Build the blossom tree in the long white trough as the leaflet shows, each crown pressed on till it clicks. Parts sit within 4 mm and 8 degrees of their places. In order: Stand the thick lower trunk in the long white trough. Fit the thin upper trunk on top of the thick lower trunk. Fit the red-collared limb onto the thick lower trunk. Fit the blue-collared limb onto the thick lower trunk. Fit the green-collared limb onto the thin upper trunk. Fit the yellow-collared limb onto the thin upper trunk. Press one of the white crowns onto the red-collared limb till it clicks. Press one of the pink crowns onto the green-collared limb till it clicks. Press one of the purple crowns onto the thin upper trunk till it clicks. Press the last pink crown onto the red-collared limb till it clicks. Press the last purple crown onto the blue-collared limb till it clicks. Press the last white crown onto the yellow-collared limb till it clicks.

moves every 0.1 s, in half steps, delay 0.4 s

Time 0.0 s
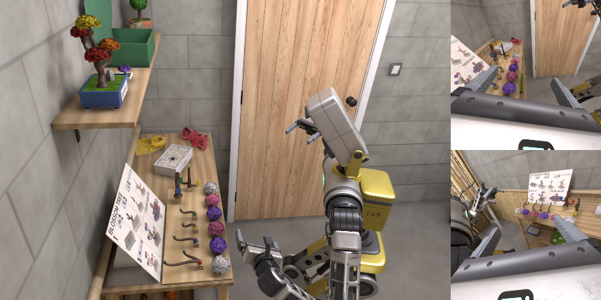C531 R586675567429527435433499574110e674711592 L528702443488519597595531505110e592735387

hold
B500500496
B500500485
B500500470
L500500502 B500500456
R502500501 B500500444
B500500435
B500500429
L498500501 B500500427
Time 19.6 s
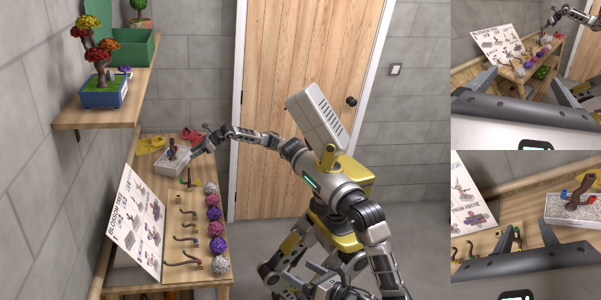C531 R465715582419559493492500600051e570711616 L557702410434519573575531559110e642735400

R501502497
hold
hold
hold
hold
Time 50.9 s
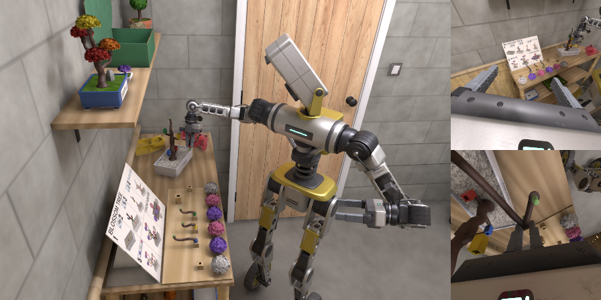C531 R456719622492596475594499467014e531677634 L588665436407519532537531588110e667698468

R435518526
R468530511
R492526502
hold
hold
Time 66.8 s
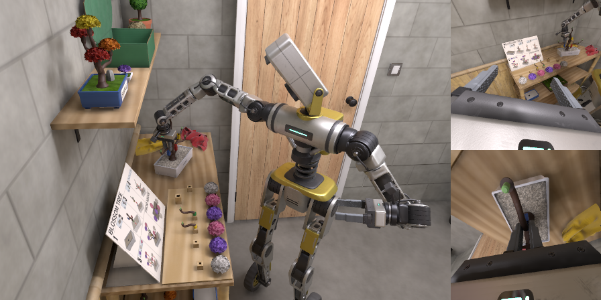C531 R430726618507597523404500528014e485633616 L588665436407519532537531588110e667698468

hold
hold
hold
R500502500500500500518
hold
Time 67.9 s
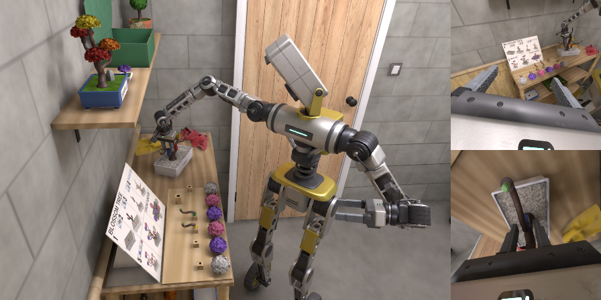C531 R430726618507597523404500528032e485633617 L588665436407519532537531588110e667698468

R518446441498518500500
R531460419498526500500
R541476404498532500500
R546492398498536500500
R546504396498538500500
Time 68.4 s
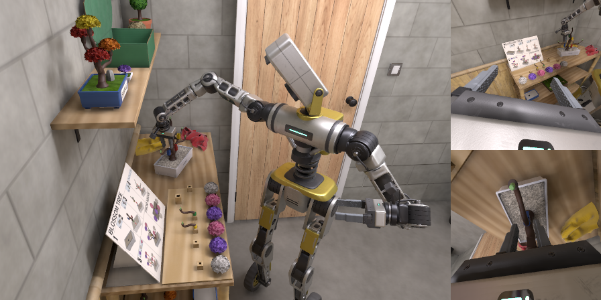C531 R431717613508597522405500532032e487627617 L588665436407519532537531588110e667698468

R544516396498538500500
R544524398498538500503
R542530400498536502500
R542536400498536502500
R542540402498536500500
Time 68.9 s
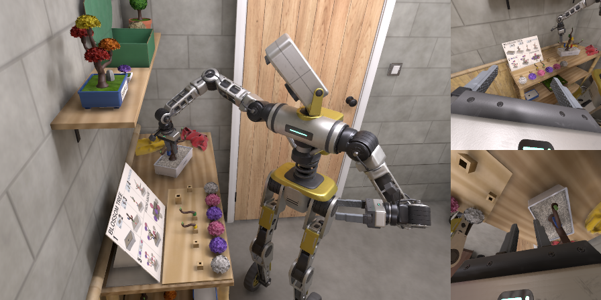C531 R443714584514598517422500562032e485628616 L588665436407519532537531588110e667698468

R542542402500536500500
R540542402500536502500
R540542402498536502500
R541542404498534502500
R541544404500534502500e494576444
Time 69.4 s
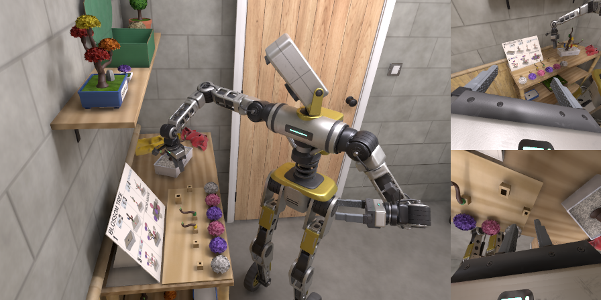C531 R453723561517598511443500582035e480649611 L588665436407519532537531588110e667698468

R541546406500534502500
R537546411498532502500
R531538431498526502500
R520524451500518502500
R511514476500510500500
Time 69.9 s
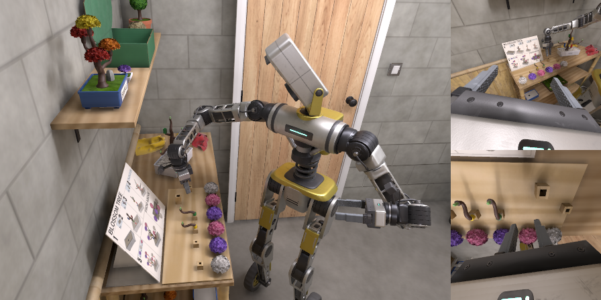C531 R464734535518598505472500596035e478672597 L588665436407519532537531588110e667698468

R504506492
hold
hold
hold
hold
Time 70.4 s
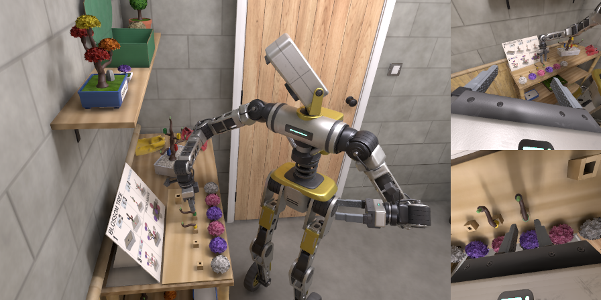C531 R470741521518598502490500599035e479680589 L588665436407519532537531588110e667698468

hold
R502514502
R504528502
R506536502
R506536502
R506532500
R504524500
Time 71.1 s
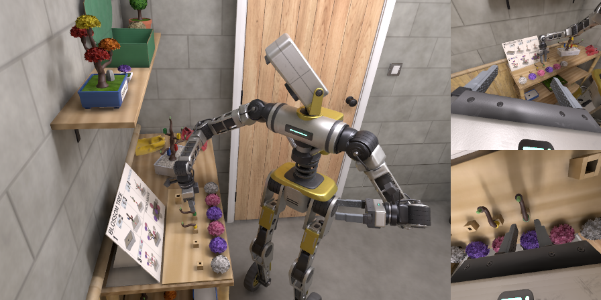C531 R470743521518598502490500599035e480681589 L588665436407519532537531588110e667698468

R502514500
hold
hold
R500500500500498500465
hold
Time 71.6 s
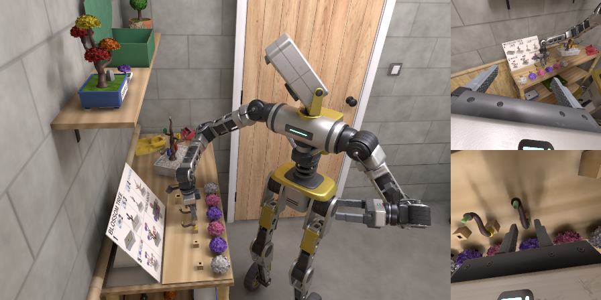C531 R472751521518598502490500599035e481684588 L588665436407519532537531588110e667698468

hold
hold
hold
hold
R500478500
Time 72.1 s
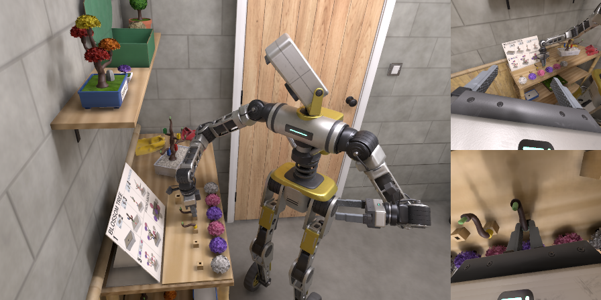C531 R472752521518598502489500599014e481684588 L588665436407519532537531588110e667698468

R498456500500502500500
R494438502
R486428505500504498500
R472416511500510496500
R459408520500514496500
R451406530500516498500
R449410538502518498500
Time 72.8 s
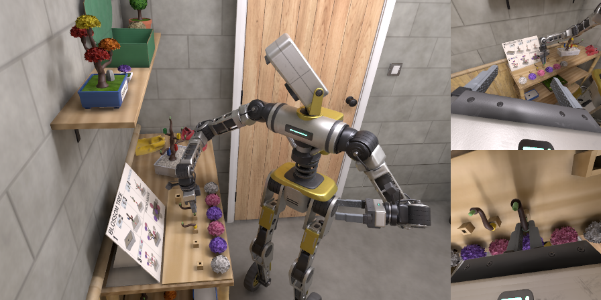C531 R471742522518598502490500599014e479679590 L588665436407519532537531588110e667698468

R448416548502520498500
R446422554500520500500
R446426560500520502500
R446430566500520504500
R447434570502520506500
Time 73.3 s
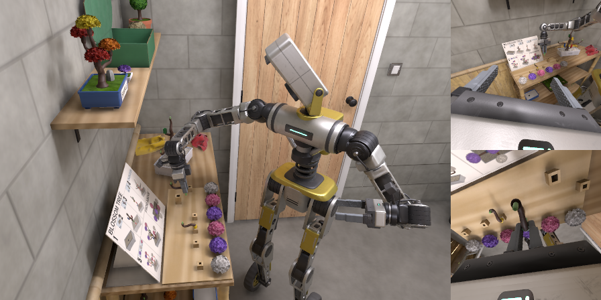C531 R459718529520598499504500600014e476666597 L588665436407519532537531588110e667698468

R447438574502522506500
R447440576502522506500
R447442580502520506500
R449448584502520506500
R451452586502520506500
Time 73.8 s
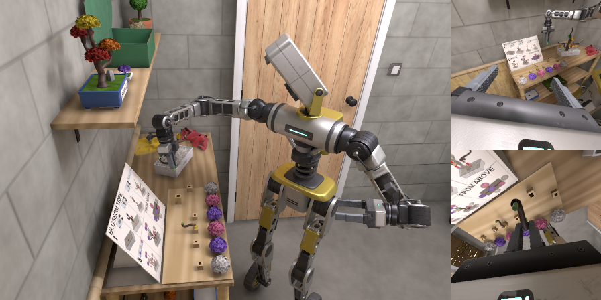C531 R445698546517599496523500597014e478651608 L588665436407519532537531588110e667698468

R453456590502518506500
R455462594504514504500
R462470599504510504500
R468478603502508504500
R474486607
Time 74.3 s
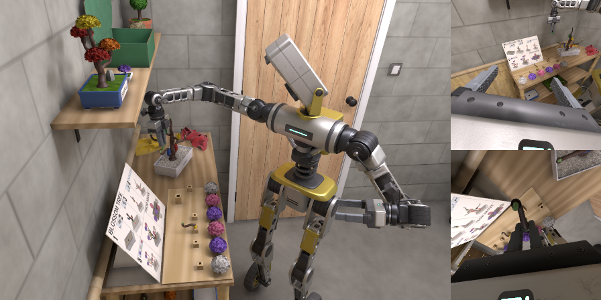C531 R431684568511599495541501591014e483637615 L588665436407519532537531588110e667698468

R480496609
R486508609500494500500
R494516608500488498500
R502526606500484496500
R510536602500482496500
